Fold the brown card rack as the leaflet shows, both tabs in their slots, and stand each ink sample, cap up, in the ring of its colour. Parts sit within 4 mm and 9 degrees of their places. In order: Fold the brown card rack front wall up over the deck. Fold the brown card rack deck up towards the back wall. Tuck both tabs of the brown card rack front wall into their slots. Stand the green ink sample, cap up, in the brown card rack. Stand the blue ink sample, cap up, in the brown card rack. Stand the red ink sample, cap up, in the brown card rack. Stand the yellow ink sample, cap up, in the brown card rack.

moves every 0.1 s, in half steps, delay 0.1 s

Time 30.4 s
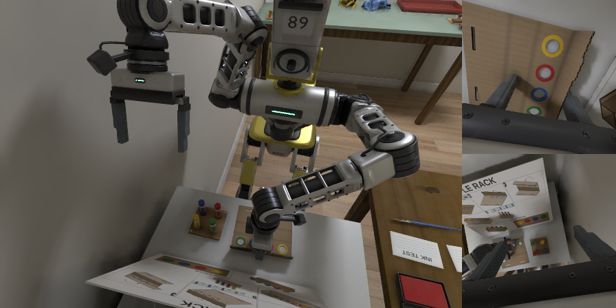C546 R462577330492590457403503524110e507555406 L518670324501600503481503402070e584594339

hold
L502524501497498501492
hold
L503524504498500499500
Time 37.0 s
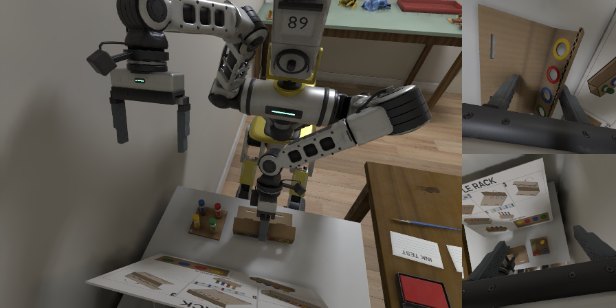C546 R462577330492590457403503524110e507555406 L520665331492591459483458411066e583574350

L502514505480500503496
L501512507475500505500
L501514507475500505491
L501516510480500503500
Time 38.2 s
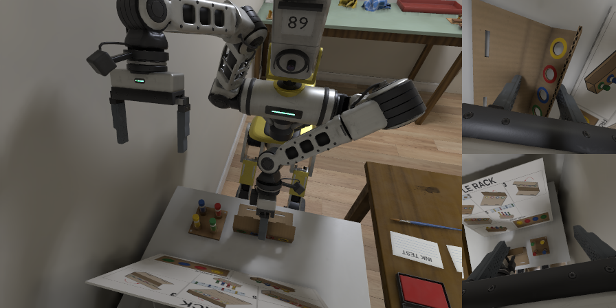C546 R462577330492590457403503524110e507555406 L519665330492590456483456412070e581572353

L502492501527500496513
L501490510524500497500
L502496513527500496508
L502504513528500495500
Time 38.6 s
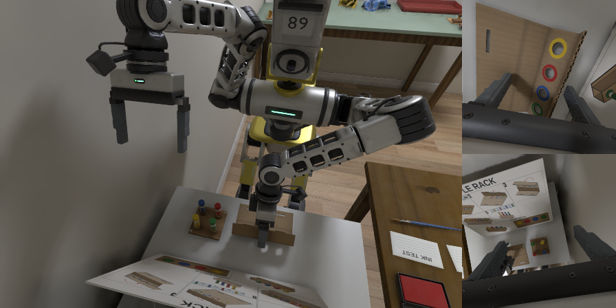C546 R462577330492590457403503524110e507555406 L519664330496597477481477404096e586578347

L502508513528500495509
L501508512523500494500
L502508508518500496500e495516493
L502504505513500498500
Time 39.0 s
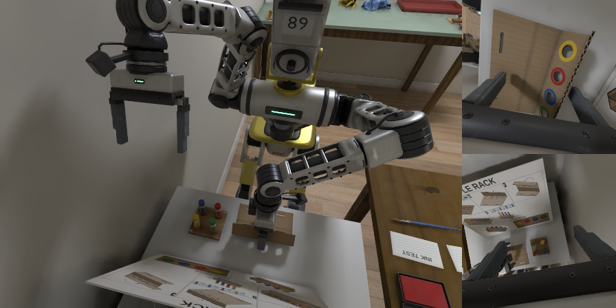C546 R462577330492590457403503524110e507555406 L520665333500600497481497402105e587584344

L501502503
hold
hold
L500524504497502501500
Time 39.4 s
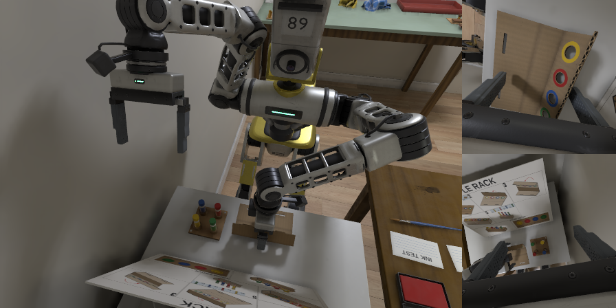C546 R462577330492590457403503524110e507555406 L520665333500600501481501402105e586585343

L501544510495504502500
L501536510497504501500
L501522510498502499493
L503524511
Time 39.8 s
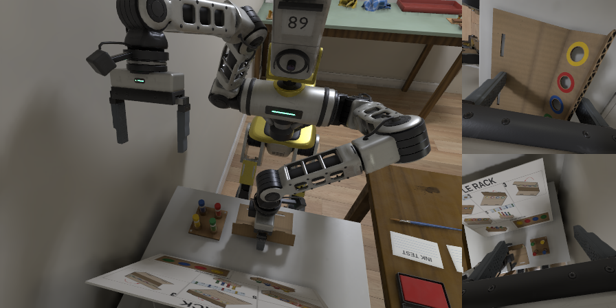C546 R462577330492590457403503525110e507555406 L520670334499600499479499402103e586586342

L504524514498500499486
L503524511500500500500
L503524506501500498492
L503524511
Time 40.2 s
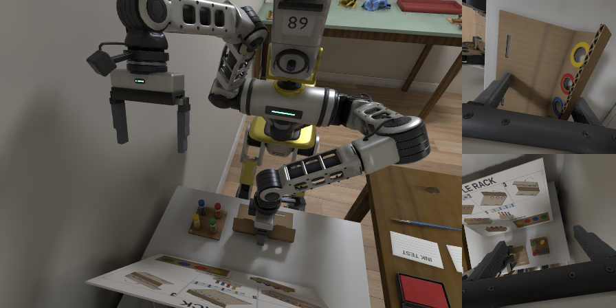C546 R462577330492590457403503524110e507555406 L520670337500600503478503402083e586587342

L503522506496500500491
L503522506
L502522501496500500494
hold
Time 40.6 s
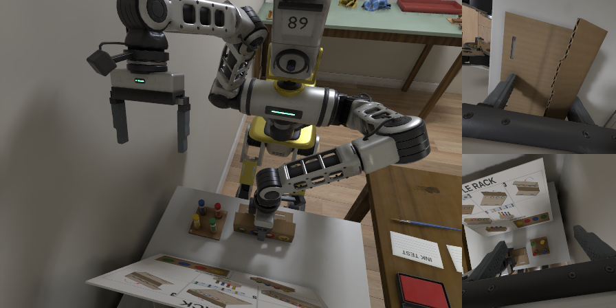C546 R462577330492590457403503524110e507555406 L520670338500600503478503402072e586587342

L502522501
hold
hold
L502522501496500500506
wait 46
L503520499492500502500
L503518499487500502500
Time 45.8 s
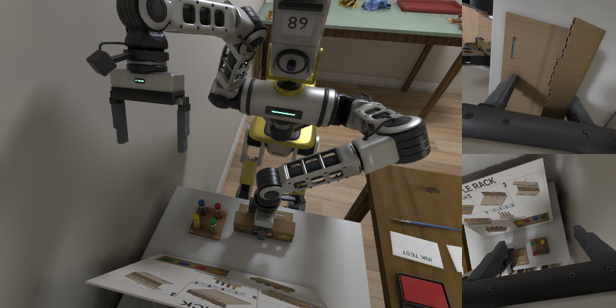C546 R462577330492590457403503524110e507555406 L520670338500600503478503402072e586587342

L502516501483500502500
L502514501478500502500
L502514501478500504506
L502514501478500504500
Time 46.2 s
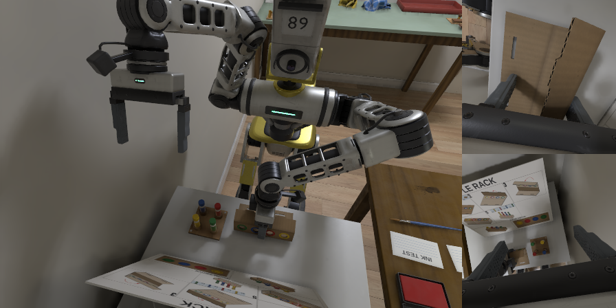C546 R462577330492590457403503524110e507555406 L520669338498600494478494403072e586583344

L502514501478500504506
L504514502478500504506e480472521
L504514502480500503506e479472523
L503516504480500503506e477478522
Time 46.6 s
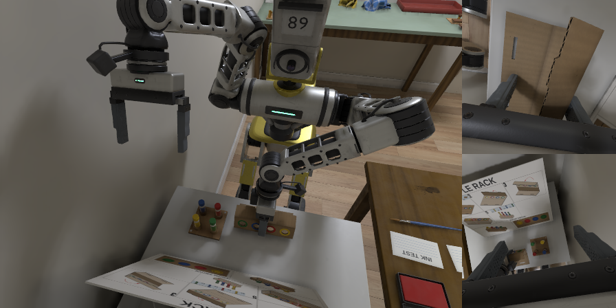C546 R462577330492590457403503525110e507554406 L521668339495598481479480404069e585577348

L503514504480500503506
L503516504480500503506
L503516504480500503506
L503516504483500502506
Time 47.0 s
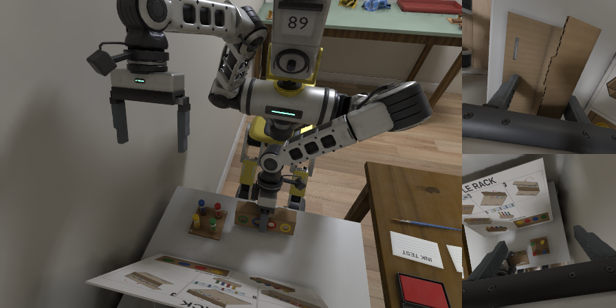C546 R462577330492590457403503524110e507555406 L521667340492595468479467408066e583572352

L503518504485500503506
L503518504486500501506
L503518504487500502506
L503518504487500502506
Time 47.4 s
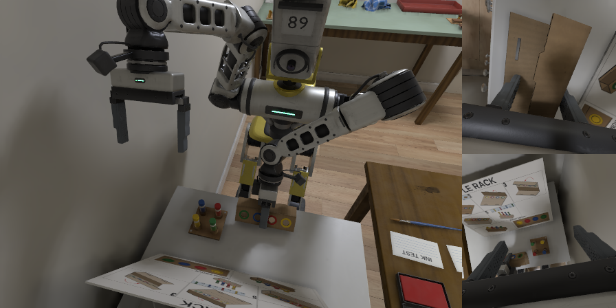C546 R462577330492590457403503524110e507555406 L521666341490590458480457412060e580569356

L504520502488500501506
L502520501490500501506
L502520501490500501506
L502520501490500501506e470500513
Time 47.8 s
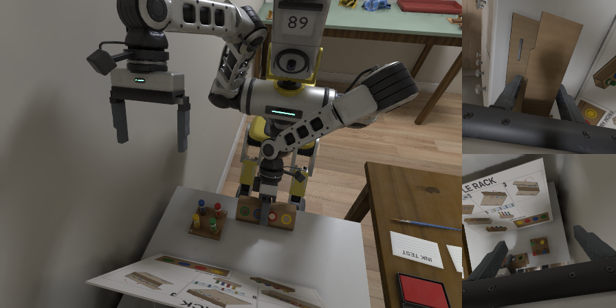C546 R462577330492590457403503524110e507555406 L521665342488586450481449416055e577567359

L502520501491500500506
L502520501493500501506
L502522501493500501506
L503522499496500500506
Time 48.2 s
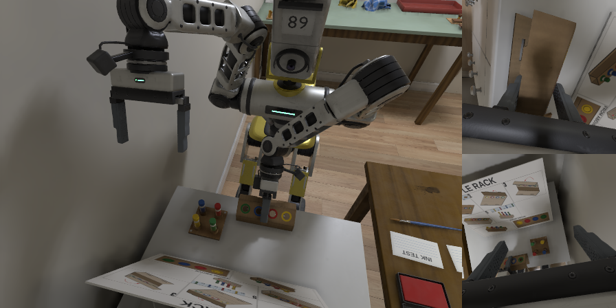C546 R462577330492590457403503524110e507554406 L521665342487582444482442420049e574565362

L501522498501500498506
hold
hold
hold
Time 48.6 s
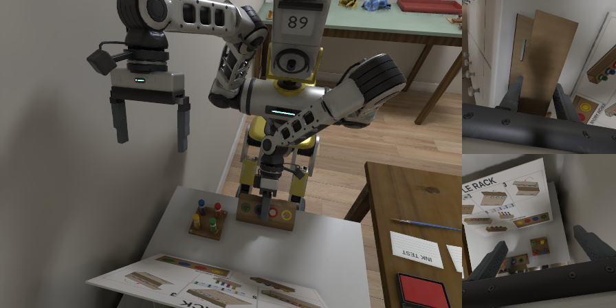C546 R462577330492590457403503524110e507554406 L521665343487580441483440422046e573565363

L500522487516500495510
L500522479532500492511
L499522477539500491500
L500518479534498491507
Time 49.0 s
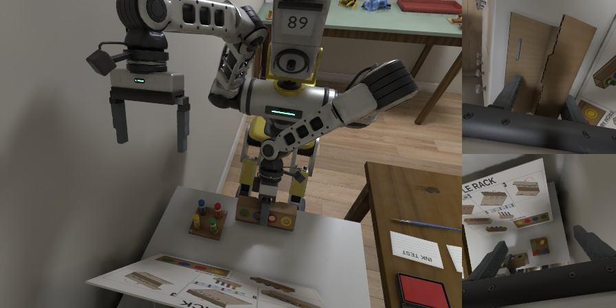C546 R462577330492590457403503524110e507554406 L521665341490589455480454414059e577566360

L498502499500500500500
L499502502
hold
hold
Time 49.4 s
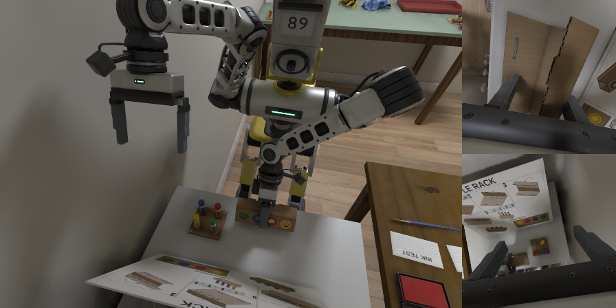C546 R462577330492590457403503524110e507555406 L521665340490590458480457412065e580568357

L500502500497500501494
hold
L499502497
L500504496503500499509
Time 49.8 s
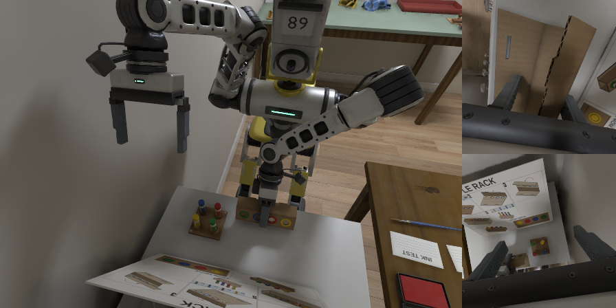C546 R462577330492590457403503524110e507555406 L521665341490590458480456412059e580568357

L502512492516500495500
L502520488529500493500
L500522487534500491500
L501520489532500492500
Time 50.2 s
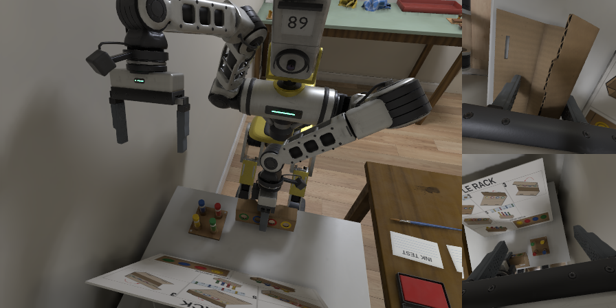C546 R462577330492590457403503524110e507554406 L521667339493596472479471407059e583572353

L500516491518500496500
L501512498
hold
hold
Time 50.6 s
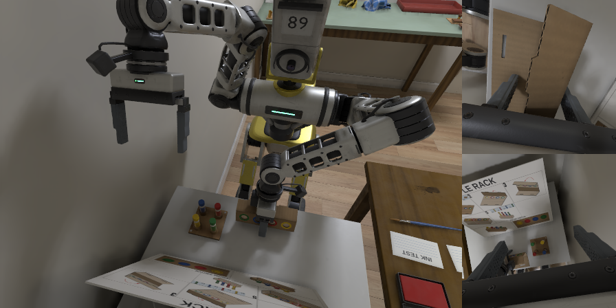C546 R462577330492590457403503524110e507554406 L521668338496599485478484404067e586578347

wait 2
L500510491501500498500
L499512486505500498500
L497512480505500498500
L498512478505500498500
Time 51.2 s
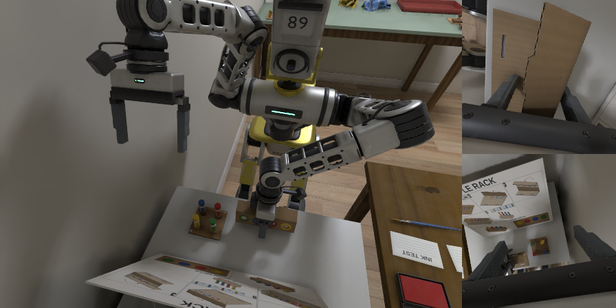C546 R462577330492590457403503524110e507554406 L521668337497599489478488403068e586580346

L499512486
hold
hold
hold
L503508499501500498497
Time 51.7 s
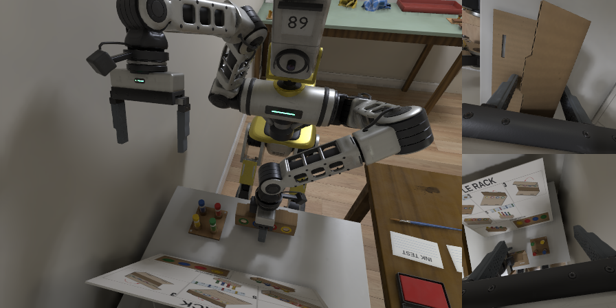C546 R462577330492590457403503524110e507554406 L520669335498600492478492403068e586582345

L505506503505498498500
L506502506505498498492
L504492509508500498491
L501476510514502496500
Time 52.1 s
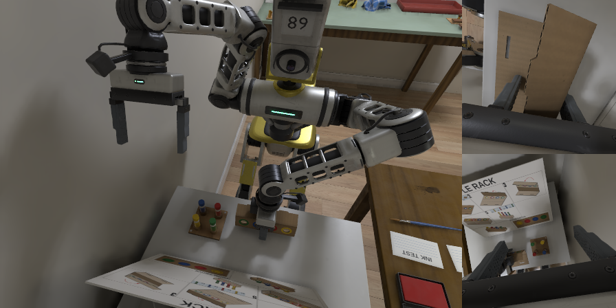C546 R462577330492590457403503524110e507555406 L521669336499600496478496402057e587583344

L501462507521500495508
L502464505526498494500
L501472503529500493510
L499478502532500492500
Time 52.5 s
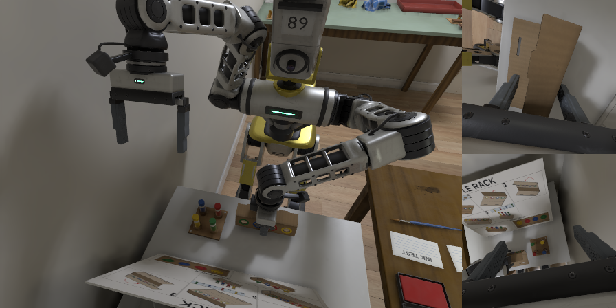C546 R462577330492590457403503524110e507554406 L522662338503599511479511403064e588585343

L499476502533500493500
L500474500532500495500
L500474500531500494500
L498478499532500492500
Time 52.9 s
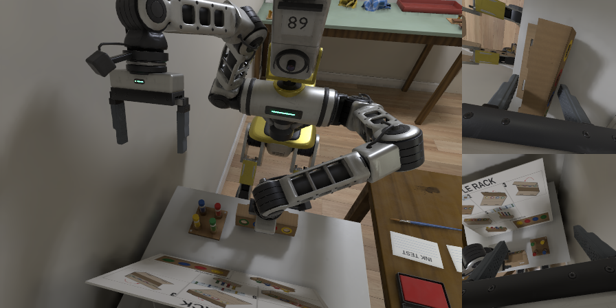C546 R462577330492590457403503524110e507554406 L522657338507593535480536409066e585591340

L498482495532500492495
L498486492526500494500
L498492492521500495500
L498496495513500498500
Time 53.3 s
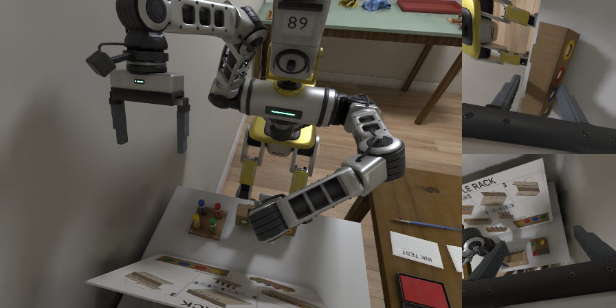C546 R462577330492590457403503525110e507554406 L521652337512583555482556419061e578598340

hold
hold
L502502501498500499492
hold
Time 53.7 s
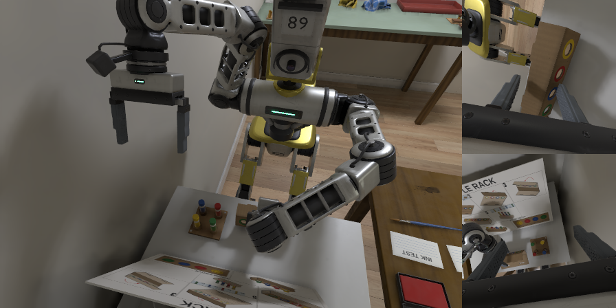C546 R462577330492590457403503524110e507554406 L521652336513579560483561423061e576601340

L501500498500500500500
hold
hold
hold
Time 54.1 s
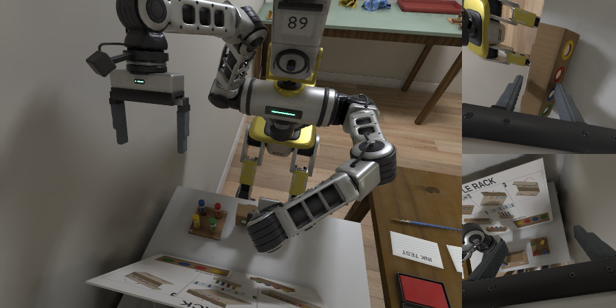C546 R462577330492590457403503524110e507554406 L521652336513579560483561423053e576600340

L498504495505502498500
L498506492512502495491
L499508490514500494500
L500508491513500498489
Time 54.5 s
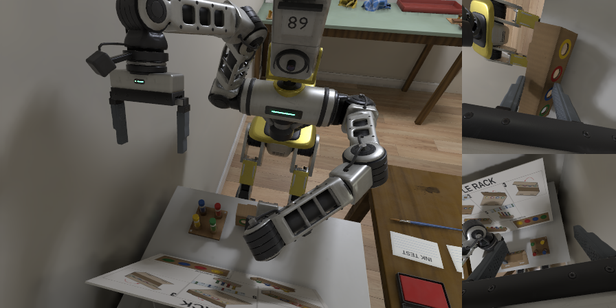C546 R461577330492590457403503525110e507554406 L521653335515575564484566426044e573603340

L501508498
L500508504497500501505
L501508507493500501500
L502510505490500501506e517480498
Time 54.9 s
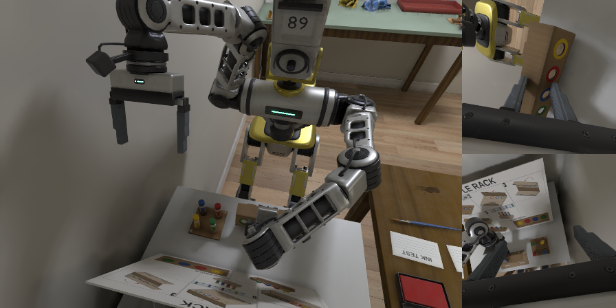C546 R462577330492590457403503524110e507554406 L521654335516574566484568428040e571606340

L500516500487500502500e516480500
L499520497485500503520
L501522503487500502500
L504520514492500502500
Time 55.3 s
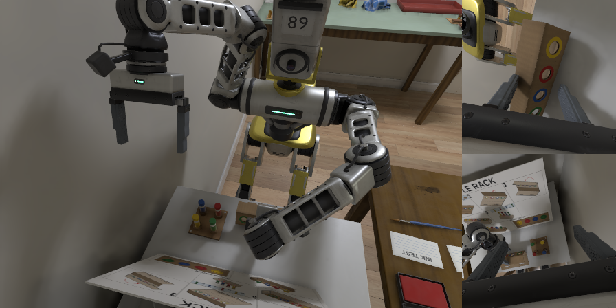C546 R462577330492590457403503524110e507554406 L521658335514580558482560422066e574603340

L506522519494500503500
L505522516495500502492
L504522514495500502500
L503520511495500502500
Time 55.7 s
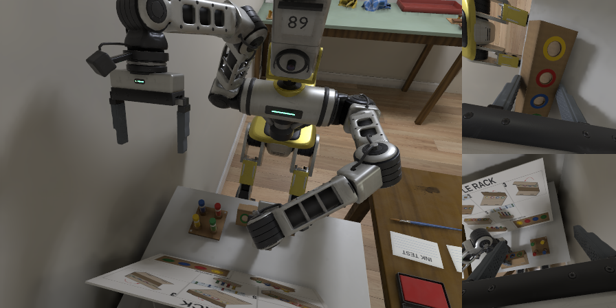C546 R462577330492590457403503524110e507554406 L522662339513583555482556420058e578601339

L502512505
hold
L500502500
hold
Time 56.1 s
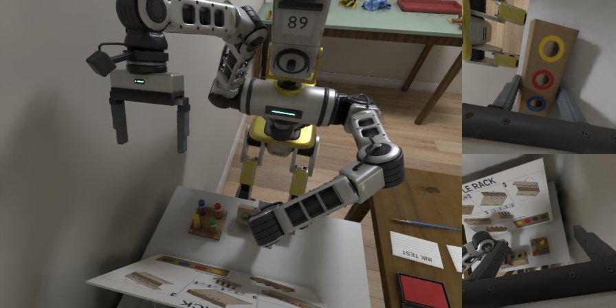C546 R462577330492590457403503524110e507554406 L522664340513584553481555419058e580601338

L500502500500500500496
L501500503501500498500
L501498503504500497500
L500500500
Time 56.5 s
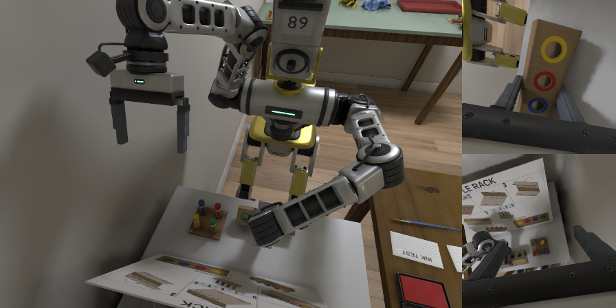C546 R462577330492590457403503524110e507554406 L522664340513583554482556419055e580601338

L499504497
hold
hold
L500500500500500500492
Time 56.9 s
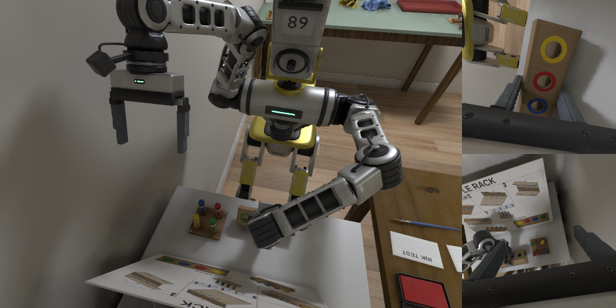C546 R462577330492590457403503524110e507554406 L522665340513582555482557420054e579602338

hold
hold
hold
L500496500488500505500
L500492500476500507500
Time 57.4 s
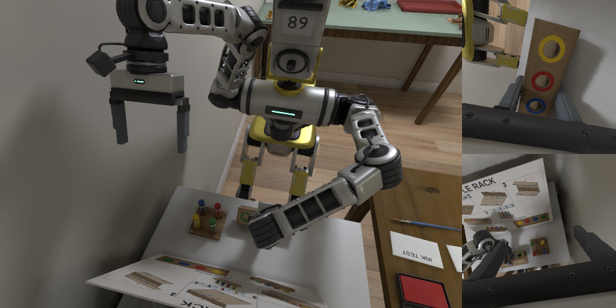C546 R462577330492590457403503524110e507554406 L522665340514582555482557420049e579602338

L500488500469500506500
L499488497467500507500
L499488497466500509500e523446517
L501488498466500509500
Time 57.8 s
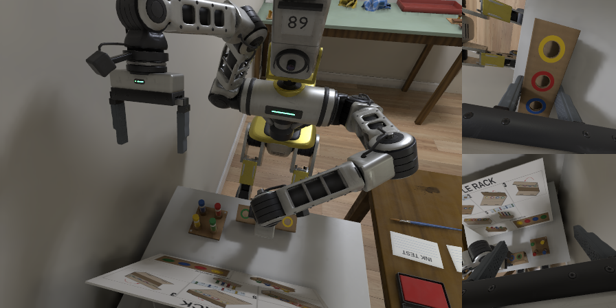C546 R461577330492590457403503524110e507554406 L522662340509593536480537409049e584593340

L500490500467500507500
L499496502467500507500
L501500503466500509500
L501502503466500509500
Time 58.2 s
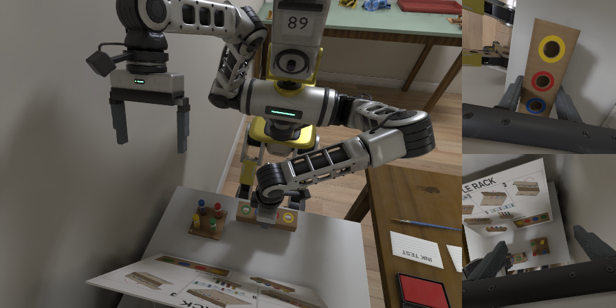C546 R462577330492590457403503524110e507555406 L522660340503599511478511403049e588583344

L501502503467500507500
L501502503467502507500
L501502503467502507500e486456538
L501502503467500507500
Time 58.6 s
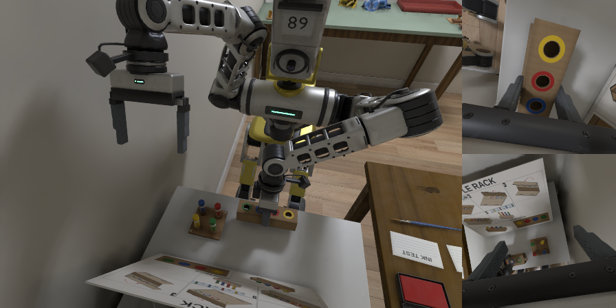C546 R461577330492590457403503524110e507555406 L522661341497599484478484404049e588574350

L502504505467500507500
L502508505467500507500
L502508505467500507500
L502508505467500507500
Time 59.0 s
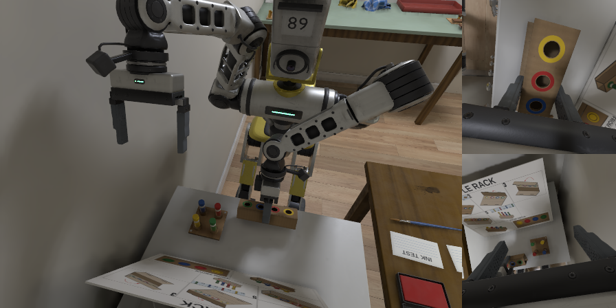C546 R462577330492590457403503524110e507555406 L523661341491591459479458411049e582565360

L503510506469500506500
L503512506472500505500e451502524
L503510504477500506500e460512506
L500510504482500504500e472516494
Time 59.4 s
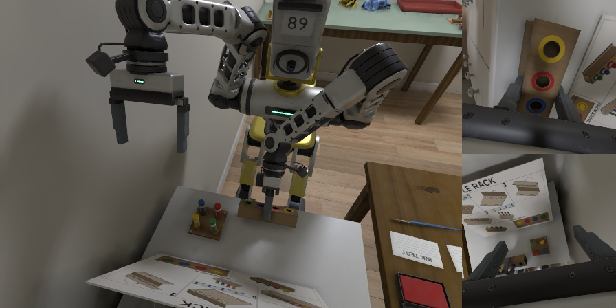C546 R461577330492590457403503525110e507555406 L523663343486578439482437424049e572561368

L500514504488500501500e479520489
L500516504493500501500e485520485
Le493518483
L502516505501500498492e497518480
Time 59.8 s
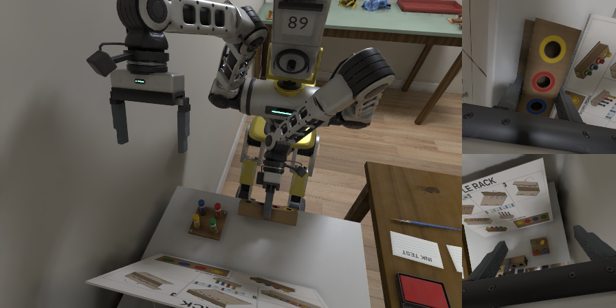C546 R462577330492590457403503524110e507555406 L523662343484569429485427433050e568564367

L501516507501500498500e496520478
L501516507501500498500e495518479
L501518507504500497504
L502518505508500498500
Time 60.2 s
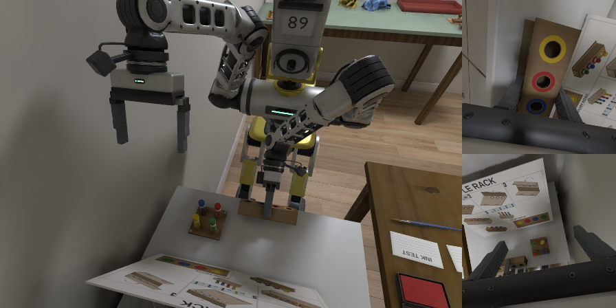C546 R462577330492590457403503525110e507554406 L523662343484566427485425436049e568566364

L501514503521500495500e531510471
L500508500533500490500e555508461
L499508497539500491500e557508465
L497506494539500491500
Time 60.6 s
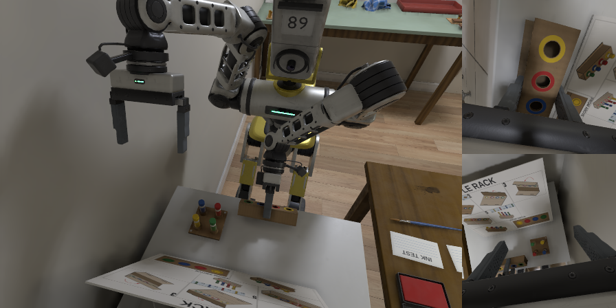C546 R462577330492590457403503524110e507555406 L523663343486575435483434427049e574567360

L498506492538500493500
L499508490538500493500
L498508492537500490500
L498508492536500492500
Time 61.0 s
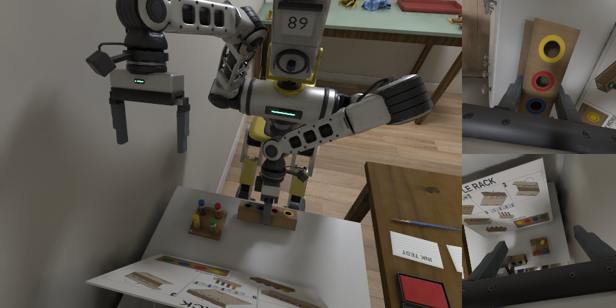C546 R462577330492590457403503524110e507555406 L523664341491591460479459411048e585571353

L498510495536500492500
L500512496536500492500
L499512497531500494500
L499508497523500494512
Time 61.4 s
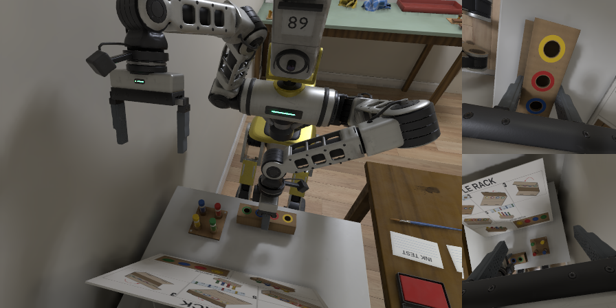C546 R462577330492590457403503524110e507554406 L522667340497599487478487403048e589580345

L499504497
L501502498503500499500
hold
hold
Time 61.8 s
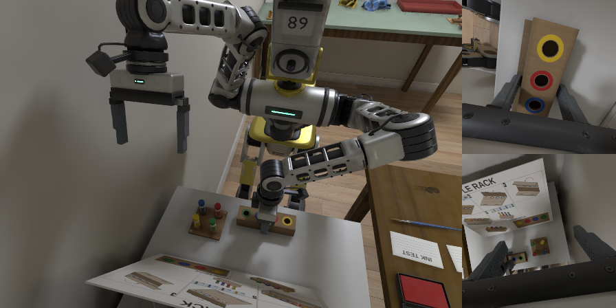C546 R462577330492590457403503524110e507554406 L522668340500600498477498403060e589585343

hold
L500468500
L496438500498504499497
L486436497494526499500
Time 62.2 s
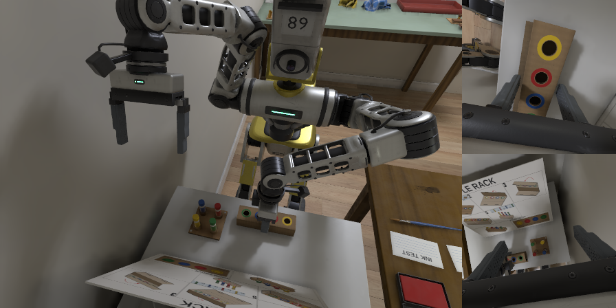C546 R462577330492590457403503524110e507554406 L522663340500600498477498403060e590584343

L474452493488548496500
L466464491486560497500e474488511
L464472492486564497497e475492509
L464476492486564497500e478498507
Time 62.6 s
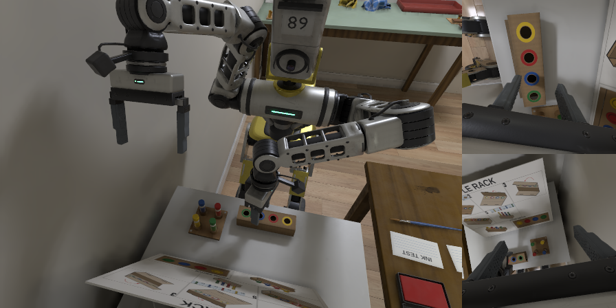C546 R461577330492590457403503524110e507554406 L516653338499599489443491418054e587580346

L465478493486564497500e482500504
L464482492484566496500e483502502
L464492492484566496496e484506500
L463498494485564499500e488510498
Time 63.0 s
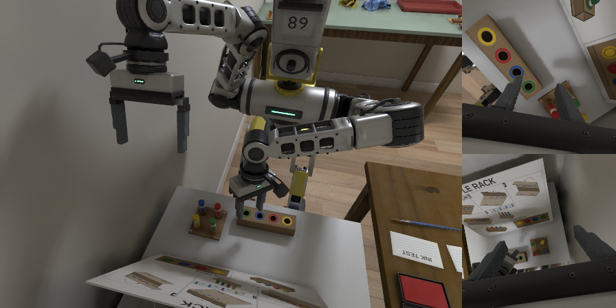C546 R462577330492590457403503525110e507555406 L508648337494598479411486458050e583580347

L463500494485564499500e488510496
L463500494486564497500e488512496
L463500494486564497496e489514494
L463502494486566497500e492516494
